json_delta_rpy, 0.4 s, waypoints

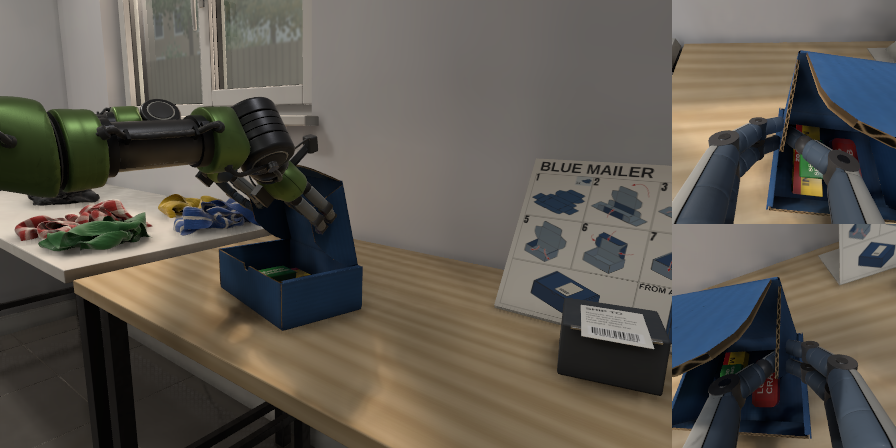R 512 -81 170, 73 13 -67, 6 -99 -12, 0, tips 0 -7 145, 12 9 146, -12 7 146. L 510 143 169, 73 1 -69, 3 -100 1, 0, tips 0 6 144, 12 -7 144, -12 -9 144. Base. Camera 77 -726 330, 58 79 -21, 81 -59 1

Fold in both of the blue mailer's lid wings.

{"right": {"position": {"x": -24.3, "y": 3.6, "z": -30.3}, "rotation": {"roll": 1.5, "pitch": -17.8, "yaw": -2.5}, "thumb": {"thumb_x": 0.0, "thumb_y": 21.0, "thumb_z": -12.6}, "index": {"index_x": 0.0, "index_y": -19.3, "index_z": -9.4}, "middle": {"middle_x": 0.0, "middle_y": -17.9, "middle_z": -8.1}}, "left": {"position": {"x": -22.6, "y": -4.9, "z": -29.8}, "rotation": {"roll": -2.6, "pitch": -18.3, "yaw": 4.3}, "thumb": {"thumb_x": 0.0, "thumb_y": -21.5, "thumb_z": -12.7}, "index": {"index_x": 0.0, "index_y": 12.6, "index_z": -5.7}, "middle": {"middle_x": 0.0, "middle_y": 16.8, "middle_z": -7.1}}, "base": {"forward": -0.1, "left": 0.4, "turn_left": 0.0}}
